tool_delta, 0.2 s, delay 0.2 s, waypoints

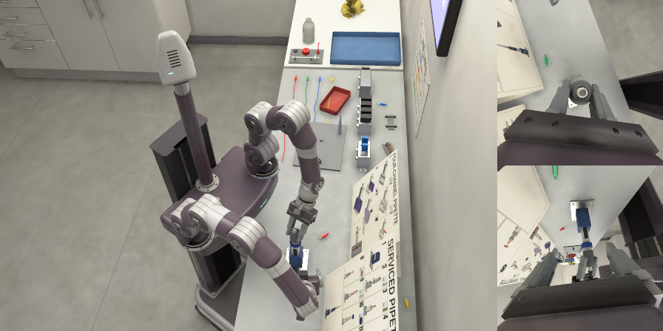R 34 1481 741, 0 66 75, -100 1 0, 94. L 18 1494 908, -32 85 -42, -79 1 62, 38. Base. Camera 1707, -8 76 64, 99 10 0

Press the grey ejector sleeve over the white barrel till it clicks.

R500499500500500500500 L497500505500500499491 B500500500
